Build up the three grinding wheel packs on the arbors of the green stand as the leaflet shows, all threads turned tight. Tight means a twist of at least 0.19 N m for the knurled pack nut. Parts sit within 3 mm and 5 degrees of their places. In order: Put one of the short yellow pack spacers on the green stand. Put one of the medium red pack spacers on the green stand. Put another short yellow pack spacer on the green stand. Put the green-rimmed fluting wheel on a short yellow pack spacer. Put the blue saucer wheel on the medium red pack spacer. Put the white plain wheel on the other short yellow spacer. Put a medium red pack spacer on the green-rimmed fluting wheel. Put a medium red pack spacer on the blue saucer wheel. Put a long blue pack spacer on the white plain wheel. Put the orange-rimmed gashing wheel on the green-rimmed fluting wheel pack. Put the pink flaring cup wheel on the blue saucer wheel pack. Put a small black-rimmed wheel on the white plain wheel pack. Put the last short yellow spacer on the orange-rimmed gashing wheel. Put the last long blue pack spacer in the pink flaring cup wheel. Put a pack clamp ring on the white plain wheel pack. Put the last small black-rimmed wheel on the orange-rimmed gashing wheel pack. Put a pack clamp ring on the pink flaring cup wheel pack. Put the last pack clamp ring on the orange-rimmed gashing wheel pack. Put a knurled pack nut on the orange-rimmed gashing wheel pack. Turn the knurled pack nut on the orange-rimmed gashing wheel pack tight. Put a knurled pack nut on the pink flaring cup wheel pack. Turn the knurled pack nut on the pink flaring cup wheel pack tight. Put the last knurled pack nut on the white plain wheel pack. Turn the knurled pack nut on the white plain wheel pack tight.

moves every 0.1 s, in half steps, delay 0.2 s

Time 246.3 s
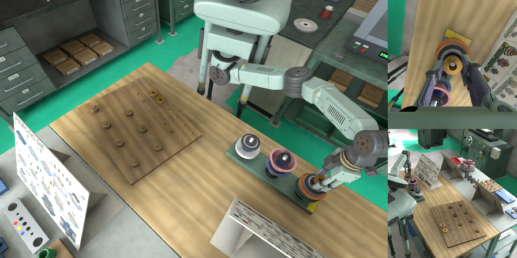C555 R617664318500600500463500407038e606632403

R500502498500608500500
R500502498500606500500
R498502496500606500500
R498502496500606500500
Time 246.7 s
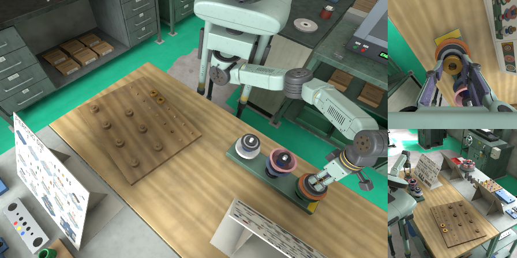C555 R618664318500600500407500462038e607634403

R498502498500606500500
R498502498500606500500
R498502498500604500500
R498502498500604500500
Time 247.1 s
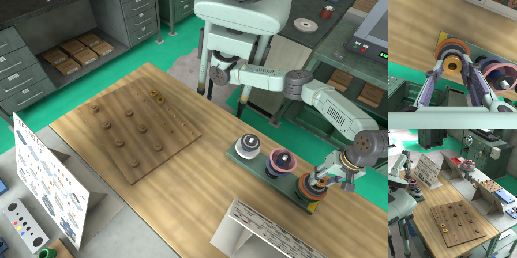C555 R618664318500600500408500540038e607635402

R498502498500608500500
R498502498500608500500
R496502500500608500500
R496502500500608500500
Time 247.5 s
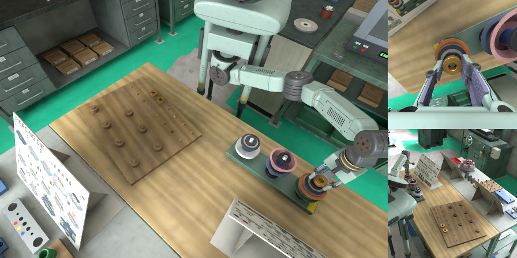C555 R618664318500600500464500593038e607635402

R498502500500606500500
R498502500500604500500
R498502500500606500500
R498502500500608500500
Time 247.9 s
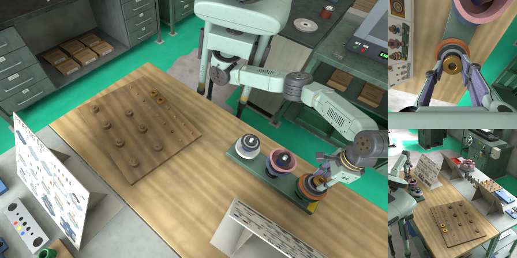C555 R618664318500600500542500591038e607636401

R498502500502594500500
R498502500502556500500
R498502500500520500500
hold
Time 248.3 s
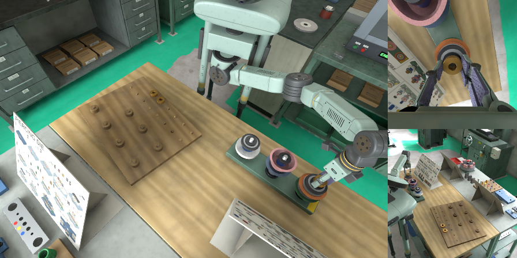C555 R618665318500600500593500536038e607637401

hold
R500502500500498500510
hold
hold
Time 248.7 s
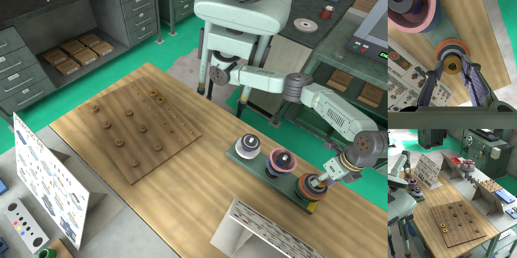C555 R618665318500600500596500528038e607637401

R500500500500500500500
R500500500500490500500
R500500500500452500500
R500500500500414500500
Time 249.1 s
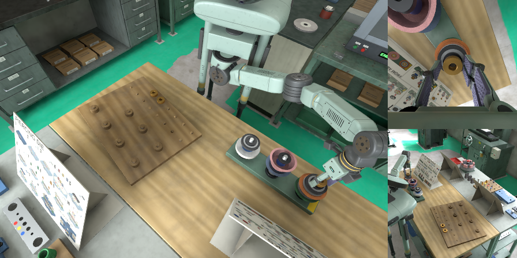C555 R618665318500600500596500528049e607637401

R500498500500396500500
R500498500500394500500
R500500500500392500500
R500502500500394500500
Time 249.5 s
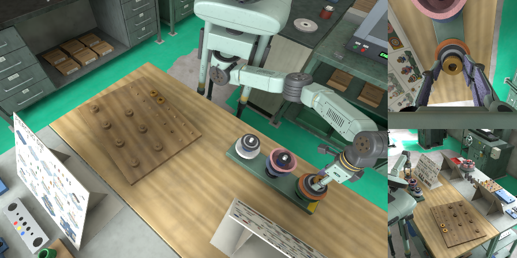C555 R618665318500600500561500580049e607636401

R500500500500394500500
R500498500500394500500
R500500500500396500500
R500500500500394500500
